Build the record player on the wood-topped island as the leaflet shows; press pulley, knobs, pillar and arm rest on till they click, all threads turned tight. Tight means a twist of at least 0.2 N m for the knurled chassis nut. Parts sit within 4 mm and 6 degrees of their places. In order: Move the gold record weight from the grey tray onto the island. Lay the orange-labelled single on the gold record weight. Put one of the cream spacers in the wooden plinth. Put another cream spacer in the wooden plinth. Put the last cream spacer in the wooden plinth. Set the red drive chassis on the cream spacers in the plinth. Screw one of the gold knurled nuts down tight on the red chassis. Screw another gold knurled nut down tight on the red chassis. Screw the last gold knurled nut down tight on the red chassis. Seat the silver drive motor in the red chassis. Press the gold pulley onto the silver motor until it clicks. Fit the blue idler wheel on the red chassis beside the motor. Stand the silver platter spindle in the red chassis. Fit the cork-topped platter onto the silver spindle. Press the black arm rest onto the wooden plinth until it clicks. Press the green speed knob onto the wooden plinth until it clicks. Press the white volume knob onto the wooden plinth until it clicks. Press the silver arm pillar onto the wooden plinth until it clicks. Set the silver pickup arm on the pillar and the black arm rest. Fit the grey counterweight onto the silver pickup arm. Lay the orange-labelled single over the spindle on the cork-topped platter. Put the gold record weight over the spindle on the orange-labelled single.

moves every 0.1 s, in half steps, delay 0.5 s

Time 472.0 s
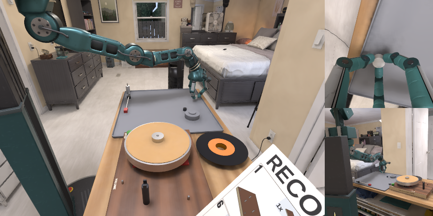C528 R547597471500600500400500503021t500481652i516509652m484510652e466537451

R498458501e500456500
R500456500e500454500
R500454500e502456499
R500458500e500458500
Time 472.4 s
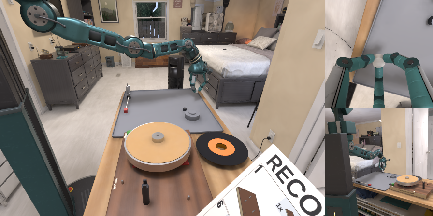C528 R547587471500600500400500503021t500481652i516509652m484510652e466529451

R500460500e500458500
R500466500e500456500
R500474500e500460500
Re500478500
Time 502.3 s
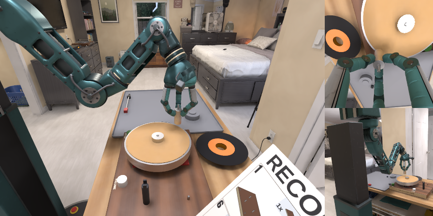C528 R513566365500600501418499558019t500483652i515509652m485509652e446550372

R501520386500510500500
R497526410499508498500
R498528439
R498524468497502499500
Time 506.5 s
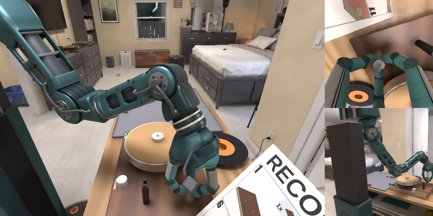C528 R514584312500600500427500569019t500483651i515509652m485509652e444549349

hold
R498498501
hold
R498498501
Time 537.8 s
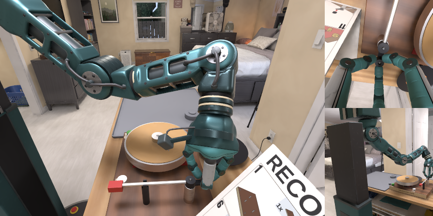C528 R522577313500600500524500597016t500485652i514508652m485509652e464531348

R530502555501456502500
R535520570501444502500
R540526577500438500500
R543530582499436498500
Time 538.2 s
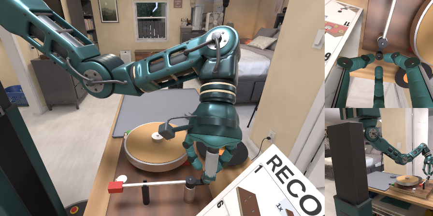C528 R523570313500600500521500598024t500480652i518510652m482511652e465530348

R543532582499436498500
R542536580502436499500
R542540580502434499500
R542544580501434497500
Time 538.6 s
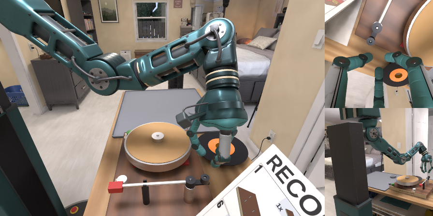C528 R527568321500600501498499600029t500477652i519511652m480511652e466531353

R544546579501436497500
R540546574502440499500
R536544568502446499500
R527540551501458497500
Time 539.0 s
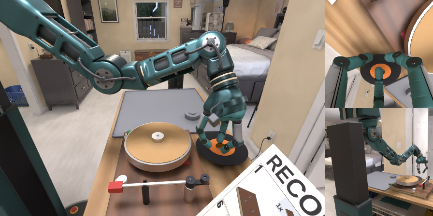C528 R536575338499600500454500589029t500477652i519511652m480511652e465533361

R520538537501472497500
R512526518502484499500
hold
R500502500
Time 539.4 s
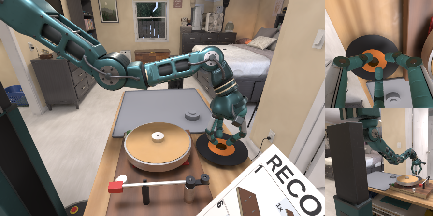C528 R546585356499600500416499554029t500477652i520511652m480511652e466532366

hold
Rt500498500i502501500m498501500
Rt500492500i507504500m493504500
Rt500487500i512507500m488507500
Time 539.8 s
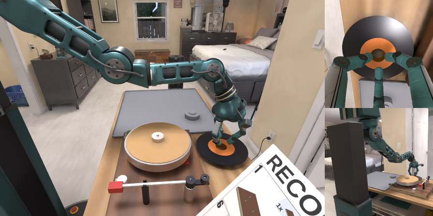C528 R551592364499600500406499534029t500477652i520511652m480511652e469529369

Rt500483500i515509500m485509500
Rt500483500i516509500m484509500
Rt500482500i516509500m484509500
Rt500482500i516510500m484509500
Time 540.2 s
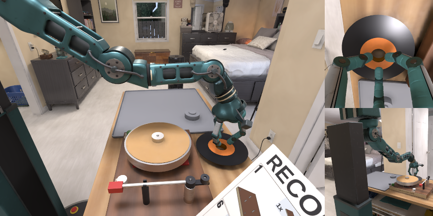C528 R551593365500600500406500533030t500477652i520511652m480512652e468529369

Rt500482500i517510500m483510500
Rt500482500i517510500m483510500
Rt500483500i516509500m484509500
Rt500485500i516509500m484509500
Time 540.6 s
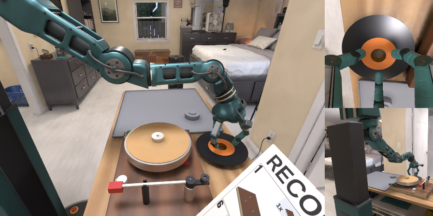C528 R551593365500600500406500533059t500461652i532519652m468519652e468529369

Rt500483498i516509498m484509498
Rt500485497i516509495m485509495
Rt500483493i515509492m485509492
Rt500483489i515509489m485509489
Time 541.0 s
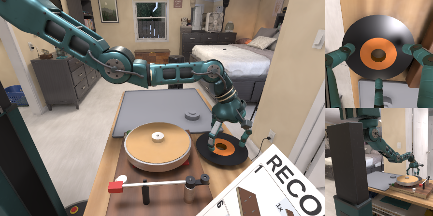C528 R551593365500600500406500533111t500436653i555532653m445532652e468529369

Rt500486490
hold
Rt500497498
hold
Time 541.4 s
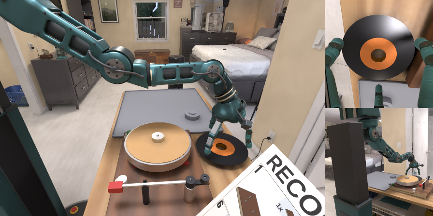C528 R551593364500600500406500533148t500415651i574543651m426543651e468529369

hold
hold
R501514502500496500500
R501530502500490500500
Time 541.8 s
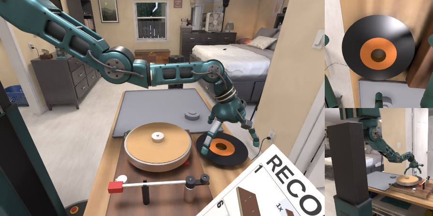C528 R551593365500600500406500533148t500398641i588551642m412551641e468529369

R501540502500490500500
R502538499
R502528499
R500516500
R500506500
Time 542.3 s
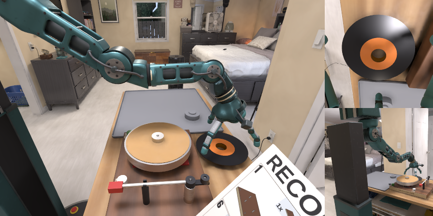C528 R551594365500600500405500532148t500396640i590552640m411551640e469529369

hold
hold
Rt500506505i496498503m504498504
Rt500507505m505497504
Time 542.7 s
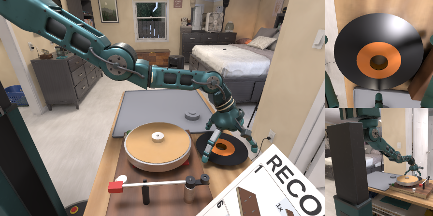C528 R551601365499600500404499528148t500396640i590552640m411551640e470526368

Rt500507505i496498503m504498503
Rt500505503i495497504m506497504
Rt500504503i495497504
Rt500503502m504498503
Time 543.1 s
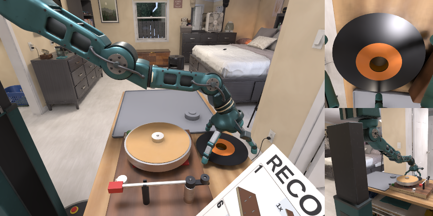C528 R551602365500600500404500528148t500397640i590552640m411551640e471526368

Rt500503502i496498503m503498503
Rt500499499i499500500m499500500
Rt500502500i496497502m504498502
hold
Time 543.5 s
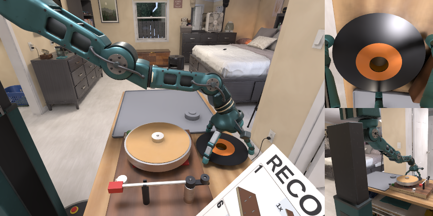C528 R551602365500600500404500528148t500405646i584549644m417548645e471526368

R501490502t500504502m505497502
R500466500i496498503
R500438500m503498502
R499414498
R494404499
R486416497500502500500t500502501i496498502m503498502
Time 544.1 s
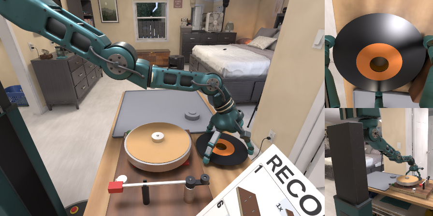C528 R551602365500600500404500528148t500406646i581547646m419547647e471526368

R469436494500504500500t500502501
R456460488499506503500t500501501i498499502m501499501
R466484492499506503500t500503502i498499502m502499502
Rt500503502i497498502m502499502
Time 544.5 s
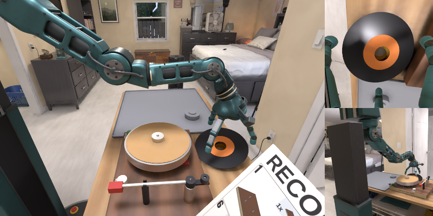C528 R551588365500600500404500528148t500409648i579545649m421545648e468530368

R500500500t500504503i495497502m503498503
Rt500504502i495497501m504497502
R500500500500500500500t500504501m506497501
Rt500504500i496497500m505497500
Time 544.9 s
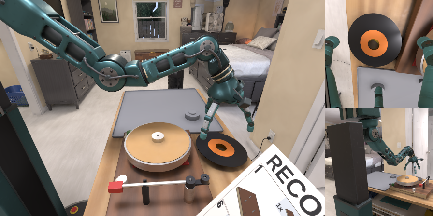C528 R546577364501600500405501531148t500411649i576544650m423544650e464535368

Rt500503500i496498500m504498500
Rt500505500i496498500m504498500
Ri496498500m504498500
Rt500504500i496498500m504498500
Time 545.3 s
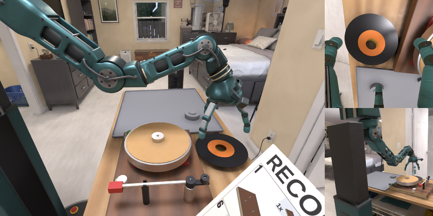C528 R544576363500600500405500532148t500415652i572541652m426543652e463535368

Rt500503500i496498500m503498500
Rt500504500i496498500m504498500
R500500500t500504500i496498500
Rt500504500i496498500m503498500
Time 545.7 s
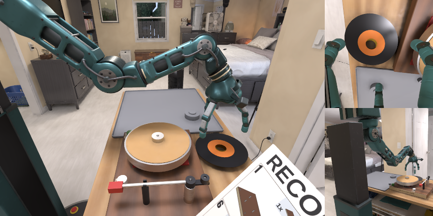C528 R544576363500600500405500532138t500421652i566538653m433538653e463536368

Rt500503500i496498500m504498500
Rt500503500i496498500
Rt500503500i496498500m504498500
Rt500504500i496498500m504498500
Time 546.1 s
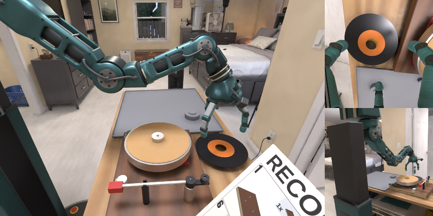C528 R544576363500600500405500532128t500426652i561535653m438536653e463536368

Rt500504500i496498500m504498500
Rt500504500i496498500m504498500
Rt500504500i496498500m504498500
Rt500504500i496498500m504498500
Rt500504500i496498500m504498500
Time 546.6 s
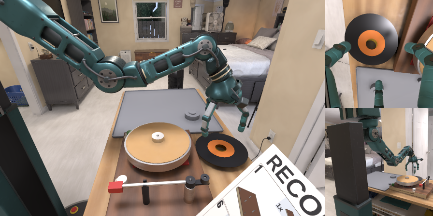C528 R544576363500600500405500532116t500431653i556532653m443533653e463536368

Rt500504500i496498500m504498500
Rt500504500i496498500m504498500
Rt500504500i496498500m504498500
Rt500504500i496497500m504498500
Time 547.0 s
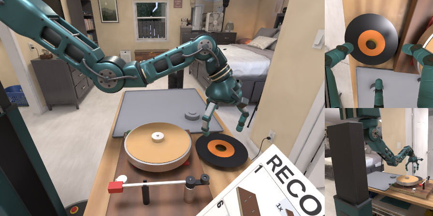C528 R544576363500600500405500532106t500436652i551530652m447531653e463536368

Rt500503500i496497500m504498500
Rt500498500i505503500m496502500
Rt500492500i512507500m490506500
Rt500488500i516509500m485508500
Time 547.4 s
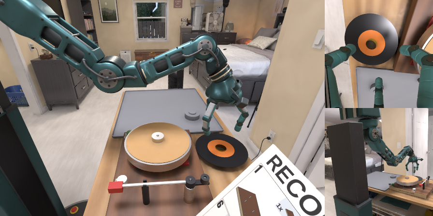C528 R544576363500600500405500532096t500441652i547527652m451528653e463536368

Rt500483500i516509500m484509500
Rt500482500i515509500m487507500
Rt500484499i513508499m488507499
Rt500484496i516509495m484509495
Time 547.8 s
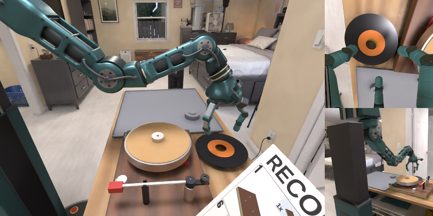C528 R544576363500600500405500532094t500443652i546527653m453527653e463536368

Rt500484492i516509491m482510491
Rt500482489i518510488m482511488
Rt500482487i517510488m483510488
hold
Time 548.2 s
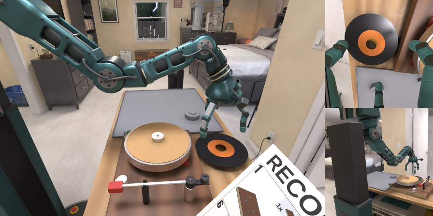C528 R544576363500600500405500532137t500422653i566538653m435538653e463536368

hold
hold
Rt500499499
Rt500504504i498499501m502499501
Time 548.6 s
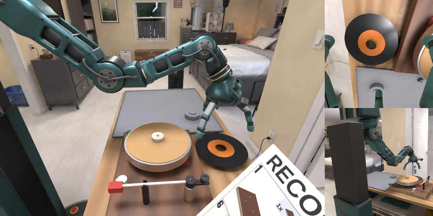C528 R544576363500600500405500532148t500405645i582548645m417548646e463536368

R514510500500494500500t500504503
R534526501500486500500t500505503i496498503m504498503
R538546499500486500500t500502501i498499501m502499501
R526564499500490500500t500503502i497498503m503498503
R512566499
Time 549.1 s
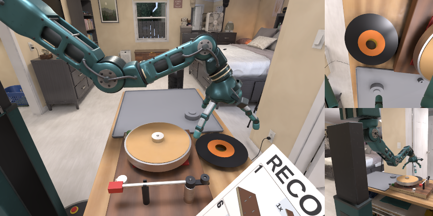C528 R544576363500600500405500532148t500392636i593554638m406554638e463536368

R503556501t500499499i499500500m501500500
R500532500t500501500i497498501m503498501
Rt500501500i498499501m502499501
Rt500499500i502501499m498501499
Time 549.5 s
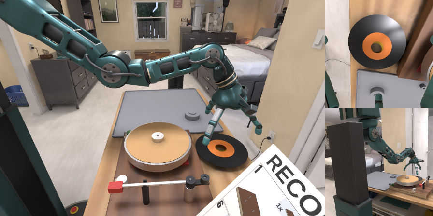C528 R549583363499600500403499525148t500397639i590552640m410552640e466532367

Ri503502498
R500502500m498501498
R500516500
R500532500
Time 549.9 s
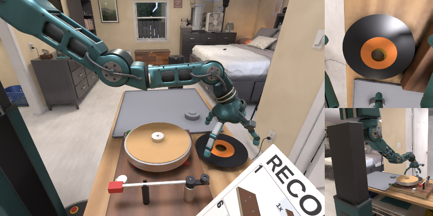C528 R550592363500600500403500524148t500398640i587550642m413550642e467531367

R500540500
R500538500
R500528500
R500516500
hold
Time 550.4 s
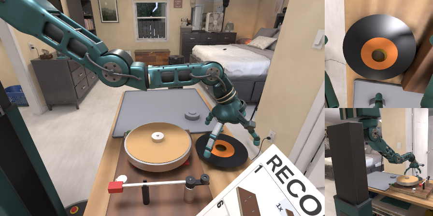C528 R550593363500600500403500524148t500397640i589552641m411552641e467531367

hold
hold
hold
Rt500505504i496498502m504498503
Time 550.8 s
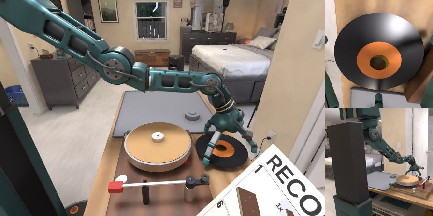C528 R550601363500600500403500524148t500397640i590552640m411551640e469529367

Rt500506505i496498503m505497504
Rt500506504i496498503
Rt500505503i496498503m504498503
Rt500504503i496497504m504498503
Ri496498503m503498503
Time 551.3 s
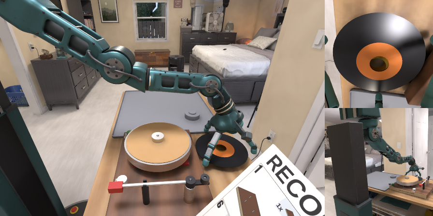C528 R550602363500600500403500524148t500397640i590552640m411551640e469529367

Rt500503502i496498503m503498503
Rt500504502i495497503m504498503
Rt500504502i499500500m501500500
Rt500500499i497499502m503498502
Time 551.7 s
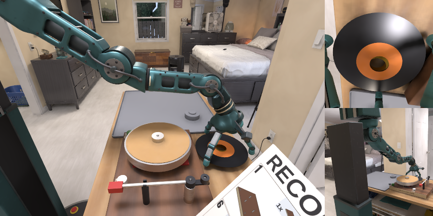C528 R550602363500600500403500524148t500403645i585549643m416549644e469529367

Rt500501500i495497502m506497503
Ri494497503
R500490500t500502501
R500462500i496498502
R500430500m504498502
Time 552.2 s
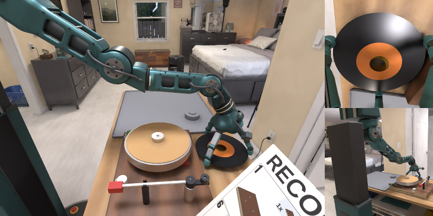C528 R550602363500600500403500524148t500407648i582547646m418547647e469529367

R497404499
R490400499500502500500
R475416495500504500500
R453440491501508502500
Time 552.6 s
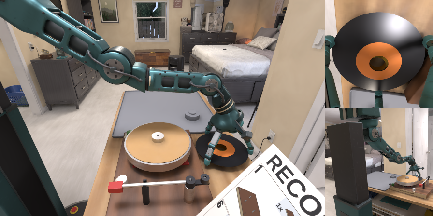C528 R550600363500600500403500524148t500407647i581547646m419547647e469529367

R423462482499512503500
R399476479499516503500
R386482478499520503500
R382486475501520502500
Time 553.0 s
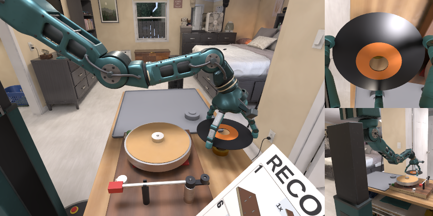C528 R549582363501600500403501524148t500407647i581547646m419547647e466532367

R382494475499520503500
R385504476499520503500
R391508477499518503500
R405514480499516503500
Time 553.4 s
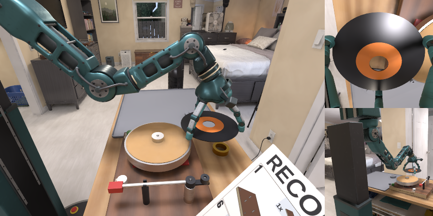C528 R533574360501600500406501533148t500407647i581547646m419547647e457542366

R432522485499512503500t500503502i497497502m503497502
R460526491499508503500
R482518495
R494510499
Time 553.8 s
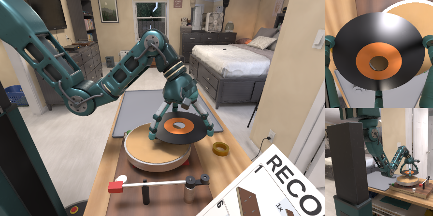C528 R509573355502600500411501546148t500407647i581547646m419547647e441553366

hold
hold
hold
hold
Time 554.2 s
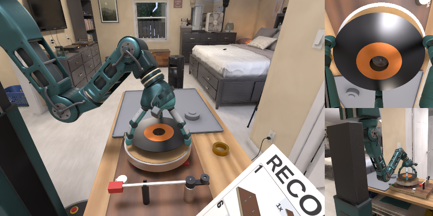C528 R496577353501600500415501552148t500407648i582547646m419547647e428558365

R499502498
R499506498
R499510498
R500512500
